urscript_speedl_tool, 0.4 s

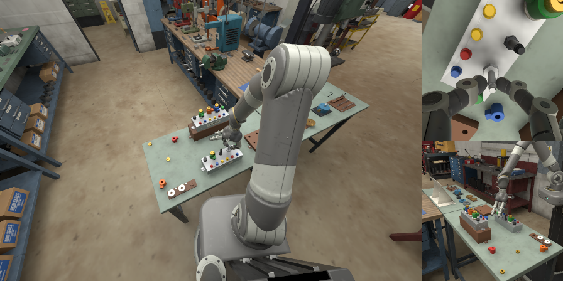R 118 755 512, -4 100 3, -83 -5 55, 11, tips 0 -20 175, 30 124 158, 0 14 178, -30 122 159. Base. Camera 867, 0 81 59, 100 0 0

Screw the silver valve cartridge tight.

speedl(in_tool([0.002, 0.002, 0.000, 0.00, -0.08, 1.91]), a=5)
rq_move(255)
set_thumb([0.000, 0.048, -0.028])
set_index([0.000, -0.025, 0.021])
set_middle([0.000, -0.067, -0.051])
set_ring([0.000, -0.029, 0.026])
set_base([0.000, 0.000, 0.000])
